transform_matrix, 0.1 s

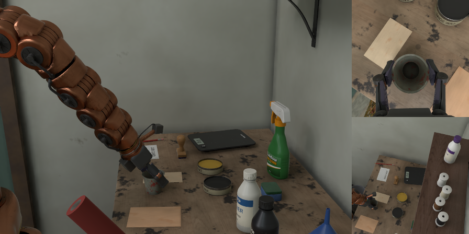R 93 -504 41, 30 -47 -83, -84 -54 0, 62. Camera -952 -491 562, 95 -7 -31, -8 -100 -2
matrix: 0.447 -0.843 0.299 0.093 -0.703 -0.538 -0.466 -0.504 0.554 -0.002 -0.833 0.041; gripper: 0.062

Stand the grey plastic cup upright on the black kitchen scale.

matrix: 0.448 -0.843 0.298 0.097 -0.702 -0.538 -0.467 -0.508 0.554 0.000 -0.833 0.069; gripper: 0.061
